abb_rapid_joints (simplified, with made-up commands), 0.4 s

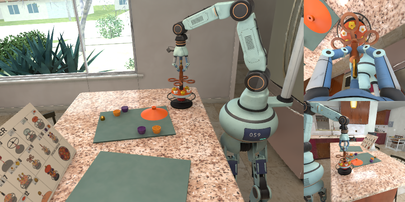R joints 119 14 101 5 68 124, -216 -397 1163, -1 1 -100, -42 91 1, 17, tips 0 -16 144, 14 8 145, -14 9 145. Torso joints 302. Base. Camera 1160 -528 1590, -91 -4 -42, -2 100 -6
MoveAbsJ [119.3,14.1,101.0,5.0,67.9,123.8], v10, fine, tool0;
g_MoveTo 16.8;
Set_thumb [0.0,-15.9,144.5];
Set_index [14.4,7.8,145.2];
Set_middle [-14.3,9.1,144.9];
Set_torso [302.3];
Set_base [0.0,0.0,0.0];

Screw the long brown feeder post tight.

MoveAbsJ [119.4,13.9,100.9,5.0,68.0,132.1], v10, fine, tool0;
g_MoveTo 2.2;
Set_thumb [-1.0,6.8,130.6];
Set_index [-14.8,-5.5,125.1];
Set_middle [14.3,-9.5,122.0];
